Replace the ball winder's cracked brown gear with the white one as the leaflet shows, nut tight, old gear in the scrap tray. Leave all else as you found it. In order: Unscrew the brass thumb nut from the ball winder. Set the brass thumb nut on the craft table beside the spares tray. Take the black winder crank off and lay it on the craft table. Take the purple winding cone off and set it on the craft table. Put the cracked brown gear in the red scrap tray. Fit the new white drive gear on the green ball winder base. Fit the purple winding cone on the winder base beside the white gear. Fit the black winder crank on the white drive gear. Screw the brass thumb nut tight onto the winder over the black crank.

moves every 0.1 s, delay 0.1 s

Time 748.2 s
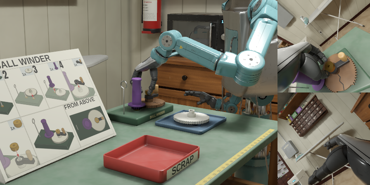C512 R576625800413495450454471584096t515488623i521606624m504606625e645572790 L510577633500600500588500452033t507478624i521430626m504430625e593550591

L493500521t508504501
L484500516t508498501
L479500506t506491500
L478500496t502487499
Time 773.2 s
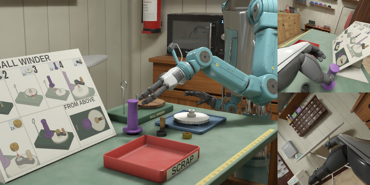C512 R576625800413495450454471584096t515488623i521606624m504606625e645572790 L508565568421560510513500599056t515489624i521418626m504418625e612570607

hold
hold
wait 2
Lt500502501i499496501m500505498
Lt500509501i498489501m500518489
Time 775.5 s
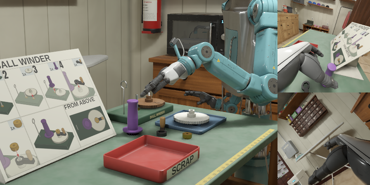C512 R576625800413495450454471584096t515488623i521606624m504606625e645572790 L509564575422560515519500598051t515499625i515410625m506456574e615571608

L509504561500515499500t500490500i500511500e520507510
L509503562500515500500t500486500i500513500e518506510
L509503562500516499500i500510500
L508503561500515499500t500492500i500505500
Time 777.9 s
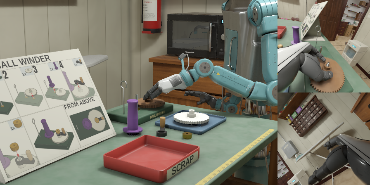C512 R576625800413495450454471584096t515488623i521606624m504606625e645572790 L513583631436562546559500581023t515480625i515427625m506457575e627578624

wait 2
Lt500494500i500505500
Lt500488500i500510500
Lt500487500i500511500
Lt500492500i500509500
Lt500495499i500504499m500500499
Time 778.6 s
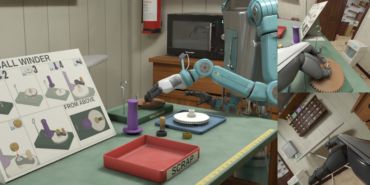C512 R576625800413495450454471584096t515488623i521606624m504606625e645572790 L513582631436562546559500581008t515470625i515436625m506457575e627578624

Lt500493497i501505498m500500497
L500495500t500489497i501508498
L500485500t501487497i502510498m500500497
L499476499500500500500t501489497m500500497e490497491
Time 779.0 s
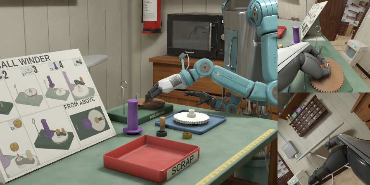C512 R576625800413495450454471584096t515488623i521606624m504606625e645572790 L513581631436562546559500581006t515468624i515438625m506456572e626578623

L500473499t502487496i502511496m500500497
L501472497t502486496i502513496m500500497
L502473494500498500500t502485495i502514495m500500497
L506475483500496500500t502484495i502515495m500500497
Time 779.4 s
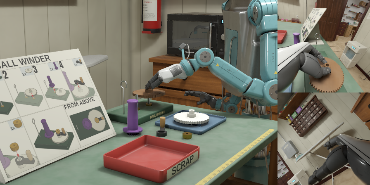C512 R576625800413495450454471584096t515488623i521606624m504606625e645572790 L513570630436562546558500581005t515468624i516439625m506456568e622577620

L513478469500492500500t502483495i502516494m500500497
L518479456500489500500t502483494i502517493m500500497
L521481449500487500500t502482494i502518493m500499498e510493483
L520483445500486500500t503481494i503519493m500499498e509492483
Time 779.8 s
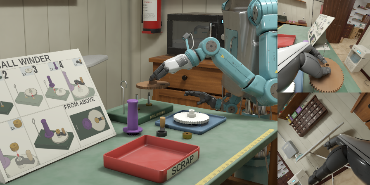C512 R576625800413495450454471584096t515488623i521606624m504606625e645572790 L518561615431562538548500588005t515467624i515439625m507456565e624575614

L516487442500485500500e506493485
L512492440500485500500
L507496439499486500500
L504498438499486500500
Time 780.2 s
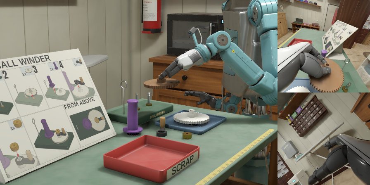C512 R576625800413495450454471584096t515488623i521606624m504606625e645572790 L524556590425562523529500596005t516467624i516438625m507455563e625572609

L502500438500485500500e492493487
L502501439500485500500
L502501439499485500500
L499505439499485500500
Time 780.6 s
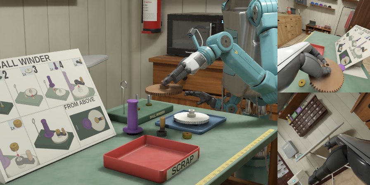C512 R576625800413495450454471584096t515488623i521606624m504606625e645572790 L524556564422562507509500600005t516467624i516438625m507455563e620569604

L496512440500485500500e482492490
L492519442500485500500e479491491
L490523444499485500500
L488525446499486500500
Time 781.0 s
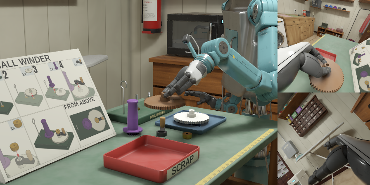C512 R576625800413495450454471584096t515488623i521606624m504606625e645572790 L522562539422562491488499599005t516467624i516438625m507455563e612565600

L488525447499486500500
L489523451499487500500
L490520458499489500500
L492515467499491499500
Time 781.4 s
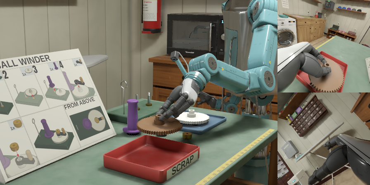C512 R576625800413495450454471584096t515488623i521606624m504606625e645572790 L517572517425562477470499595005t516467624i516438625m507455563e598559598

L494511477499493499500
L496507486499496500500
Lt501482493i503520492
L499500499500499500500
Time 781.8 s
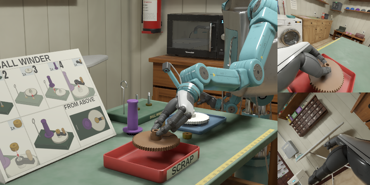C512 R575625800413495450454471584096t515488623i521606624m504606625e645572790 L515576508427562470462500593005t516467624i515438625m507455563e592554596

hold
hold
L497510502
L495520504
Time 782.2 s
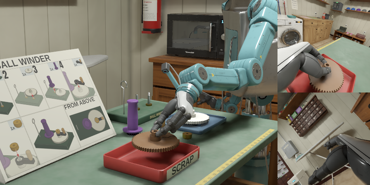C512 R576625800413495450454471584096t515488623i521606624m504606625e645572790 L514577507427562470462500592005t516467624i515439625m507455563e591554597

L496526504
L498524502499500500500
L499520500
L500516500
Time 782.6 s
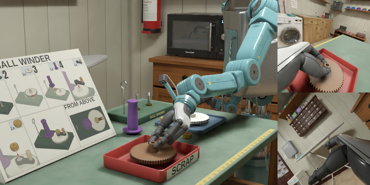C512 R576625800413495450454471584096t515488623i521606624m504606625e645572790 L513587509427562469462501592005t516467624i515439625m507455563e589555598

L500510500
hold
hold
Lt501486496i502515495
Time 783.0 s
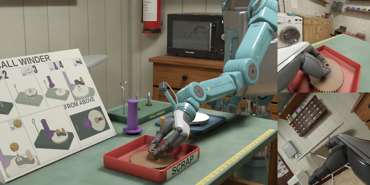C512 R576625800413495450454471584096t515488623i521606624m504606625e645572790 L513590509427562469462501592007t515469624i515438625m507455563e589554598

Lt501495499i501505499
Lt500501500i500499500
Lt500501500i500499500
Lt500502500i500498500
Lt500502500i500498500
Lt500506500i500494500m500500502
Lt499512500i499488500m500499504
L500500500t499512500m500500505
Lt500506500i500495500m500500506
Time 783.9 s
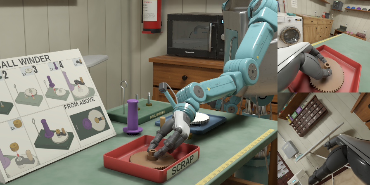C512 R576625800413495450454471584096t515488623i521606624m504606625e645572790 L513590509428562469462501592021t515478625i515428625m507455566e589554598

Lt500501500i501500500m500501505
Lt500498500i500502500m500501505
L500498500i500501500
L500488500t500499500m500501502
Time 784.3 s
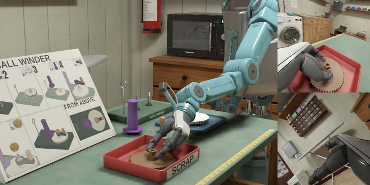C512 R576625800413495450454471584096t515488623i521606624m504606625e645572790 L513590509428562469462501592024t515480624i515427625m507456573e589554598

L502478503500501500500e512505497
L509476516500507500500
L516480532501513500500
L521485545501518499500
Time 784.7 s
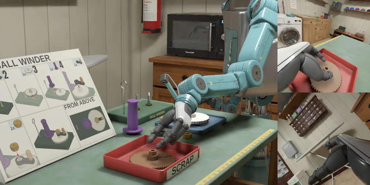C512 R575625800413495450454471584096t515488623i521606624m504606625e645572790 L515582513426562474467501594023t515480624i515427625m507457574e600561598

L523489551500520499500
L525493553500522499500e563511503
L525493553501522500500e562502501
L525492553501522500500e559496501
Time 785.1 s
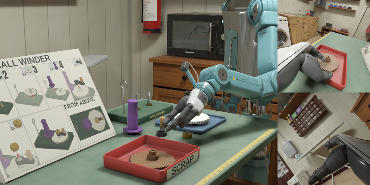C512 R576625800413495450454471584096t515488623i521606624m504606625e645572790 L526578535423563495495501600023t515480624i515427625m507457574e625566600

L525492553501522499500e555492502
L525493553500522499500e552487501
L524492552500522500500
L523493551501521500500
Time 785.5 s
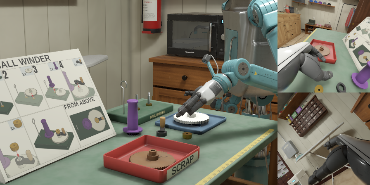C512 R576625800413495450454471584096t515488623i521606624m504606625e645572790 L536575557425564519525501597023t515480624i515427625m507457574e646562600

L522493550501520500500
L520494544500518499500
L517494537500516500500
L512495527500512500500
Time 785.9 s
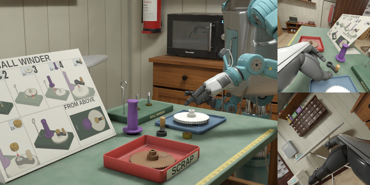C512 R576625800413495450454471584096t515488623i521606624m504606625e645572790 L546572577434565538549500587023t515480624i515427625m507457574e660554601

L509497520501509500500
L505498511
L502499503500502500500
L500500500
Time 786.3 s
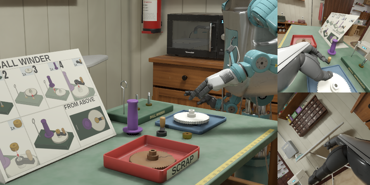C512 R576625800413495450454471584096t515488623i521606624m504606625e645572790 L550571585438564545558500581023t515480624i515427625m507457574e664551601

hold
hold
L499510510
L498520521
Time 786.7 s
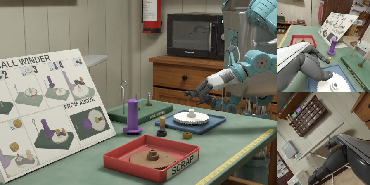C512 R576625800413495450454471584096t515488623i521606624m504606625e645572790 L550572586438565545559500581023t515480624i515427625m507457574e664552602

L498525526
L498525523
L499522516
L499517509
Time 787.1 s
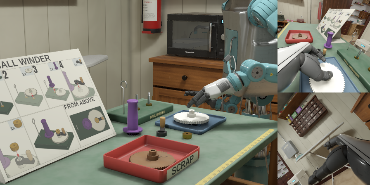C512 R576625800413495450454471584096t515488623i521606624m504606625e645572790 L549582595438565545559500581023t515480624i515427625m507457574e664559611

L500515503
L500513500
L500508500
hold
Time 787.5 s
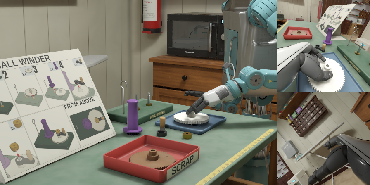C512 R576625800413495450454471584096t515488623i521606624m504606625e645572790 L549587596438565545559500581023t515480624i515427625m507457574e664560612

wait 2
Lt500494500i500506500
Lt500489500i500511500
Lt500488500i500512500
Lt500497500i500504500
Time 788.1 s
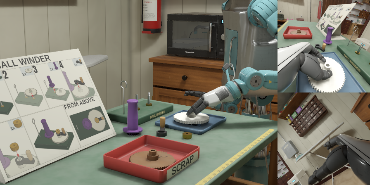C512 R576625800413495450454471584096t515488623i521606624m504606625e645572790 L549587596438565545559500581012t515473625i515434626m507457574e664560612

Lt501497498i501504498m500500499
Lt500491497i501509497m500500497
L499493500t500490498i501510498
L498479501m500500497e500495492
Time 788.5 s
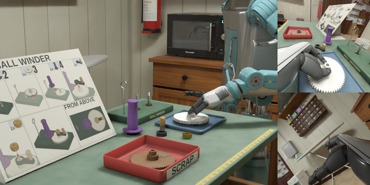C512 R576625800413495450454471584096t515488623i521606624m504606625e645572790 L549586596438565545559500581006t515468624i515439625m507457571e664560612

L489464504t501491498i501510497m500500497e490499487
L475456511t502492498i502509497m500500497
L459459517t502490497i502510496m500500497
L448472522t502488496i502512496m500500497
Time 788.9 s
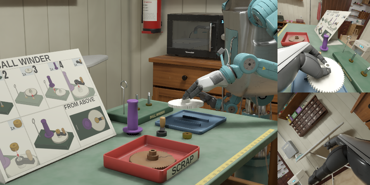C512 R576625800413495450454471584096t515488623i521606624m504606625e645572790 L539571601438565545559500581005t515468624i516439625m507457568e653563606

L445484522t502486495i502514495m500500497
L449491521t501485496i502516495m500500497
L459495518t502485495i503517494m500499498
L469497514t502484495i503518494
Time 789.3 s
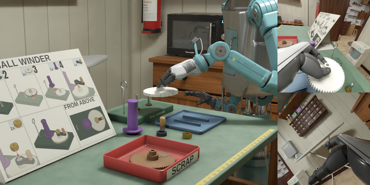C512 R575625800413495450454471584096t515488623i521606624m504606625e645572790 L519566610438565545559500581005t515468624i515439625m507456564e629569604

L481498508t502483494i503519493m500499499
L492498504t502482494
hold
L500500500
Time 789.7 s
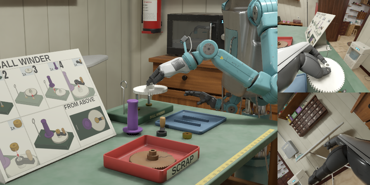C512 R576625800413495450454471584096t515488623i521606624m504606625e645572790 L514565612438565545559500581005t515467624i515439625m507455563e623570605

hold
L500500502
L500500515500500501500e499504506
L499500530500500502500e497509515
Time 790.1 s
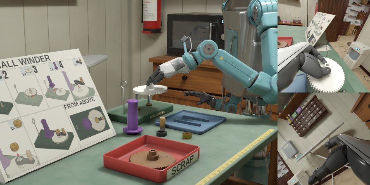C512 R576625800413495450454471584096t515488623i521606624m504606625e645572790 L514566614438564545559500581005t515467624i515439625m507455563e623570606

L498501540500500503500e495513524
L498503542500500503500e496514528
L499508531500500502500e500511522
L500511516
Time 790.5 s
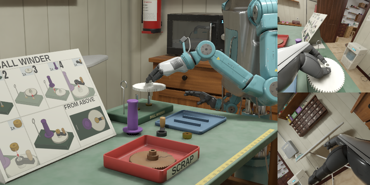C512 R575625800413495450454471584096t515488623i521606624m504606625e645572790 L513567630435562545558503581005t515467624i515439625m507455563e621575616

L500508505500500501500
L500503501
hold
L500500500
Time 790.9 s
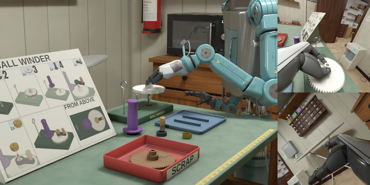C512 R576625800413495450454471584096t515488623i521606624m504606625e645572790 L513569631435561544558503581005t515467624i515439625m507455563e623576618

hold
L500500500
L500501500
L500502500
L500504500
L500505500
L500506500
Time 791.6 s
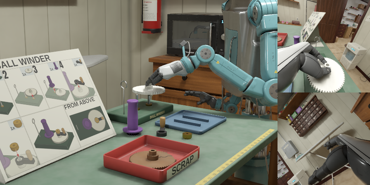C512 R576625800413495450454471584096t515488623i521606624m504606625e645572790 L513571631435561545558503581005t515467624i515439625m507455563e623576618

L501506500
L501505500
L500505500
L500505500
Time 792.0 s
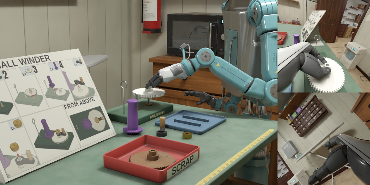C512 R576625800413495450454471584096t515488623i521606624m504606625e645572790 L513573631435561545558503581005t515467624i515439625m507455563e625577619

L500506500
L500505500
L500505500
L500505500
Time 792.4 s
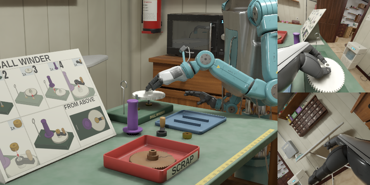C512 R576625800413495450454471584096t515488623i521606624m504606625e645572790 L513575631435561545558503581005t515467624i515439625m507455563e626577619

L500506500
L500506500
L500506500
L500505500
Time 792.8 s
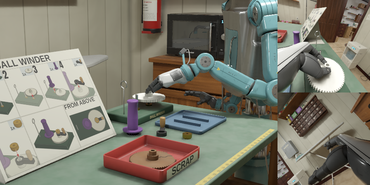C512 R576625800413495450454471584096t515488623i521606624m504606625e645572790 L513578631435561545558503581005t515467624i515439625m507455563e627577620

L500505500
L500505500
L500505500
L500505500
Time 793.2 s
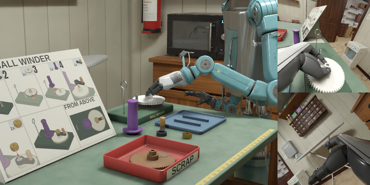C512 R576625800413495450454471584096t515488623i521606624m504606625e645572790 L513580631435561545558503581005t515467624i515439625m507455563e628577621

L500506500
L500506500
L500504500
L500502500t501483494i503520492m500500499
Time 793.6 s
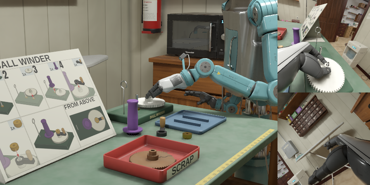C512 R576625800413495450454471584096t515488623i521606624m504606625e645572790 L513582631435561545558503581005t515467624i515439625m507455563e628577621

hold
hold
Lt501491498i502510497
Lt500499500i500499500m500500501
Lt500501500
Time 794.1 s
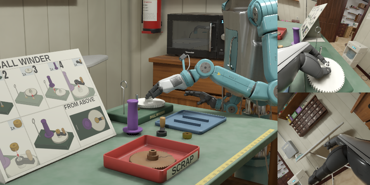C512 R576625800413495450454471584096t515488623i521606624m504606625e645572790 L513582631435561545558503581006t516468624i515438625m507455563e628577621

Lt500502500i500498500
Lt500502500i500498500
Lt500503500i500497500
Lt499509500i500491500m500500502
Lt499513500i500491500m499499504
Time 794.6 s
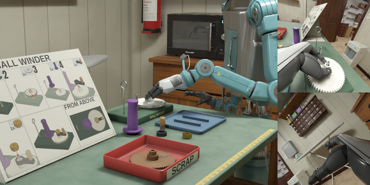C512 R576625800413495450454471584096t515488623i521606624m504606625e645572790 L513583631435561545558503581011t516471624i515435625m507455564e628577621

Lt499511500m499500506
Lt500503500m500500506
Lt500499500m500501505
Lm500501504
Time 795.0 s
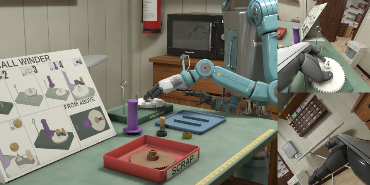C512 R576625800413495450454471584096t515488623i521606624m504606625e645572790 L513583631435561545558503581025t515482624i515427626m506455570e628577621

L500494500m500501503
L500485500
L500476500e491497490
L500472500
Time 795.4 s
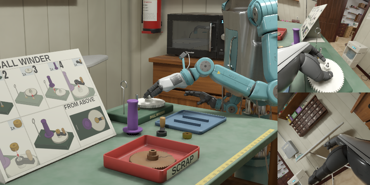C512 R576625800413495450454471584096t515488623i521606624m504606625e645572790 L513579631435561544558503581024t515480624i515427626m506456574e627577620

L500473500
L500478500
L500485500
hold
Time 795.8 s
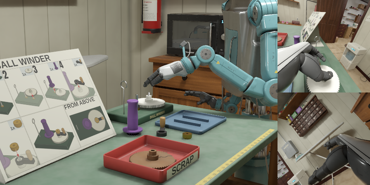C512 R576625800413495450454471584096t515488623i521606624m504606625e645572790 L513569631435561544558503581024t515480624i515427626m506456574e622576617

hold
hold
Li500498500m500500501
Lt500507502i500490502m499499512
Lt500519501i503479501m498486534
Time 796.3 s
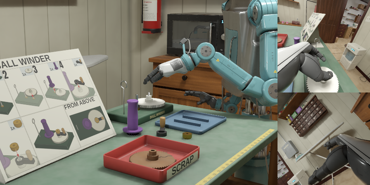C512 R576625800413495450454471584096t515488623i521606624m504606625e645572790 L513568631435561545558503581027t515482625i515423626m506457577e622576617

Lt500527499i504474499m497463546
Lt500524497i504479497m498443536
Li503489497m500456516
Li502496499m501474502
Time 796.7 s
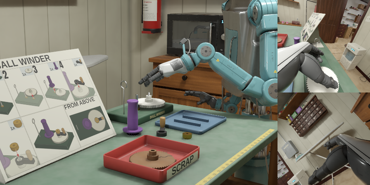C512 R576625800413495450454471584096t515488623i521606624m504606625e645572790 L513568631435561545558503581094t515510623i520396625m504405626e622576617

Lm501488499
Lt500501500
Lm500497500
hold
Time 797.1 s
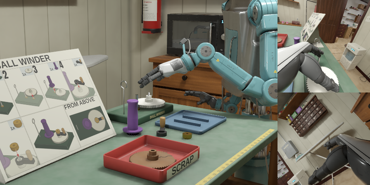C512 R576625800413495450454471584096t515488623i521606624m504606625e645572790 L513568631435561545558503581096t515512623i521395624m504394625e622576617

hold
L500499486500497500500t500493501i500502500m500503500
L500498470500493500500t500488501i500508501m500508500
L501498453501490500500t500485501i500512501m500512500
L501497442502487501500t500487500m500512500e504494486
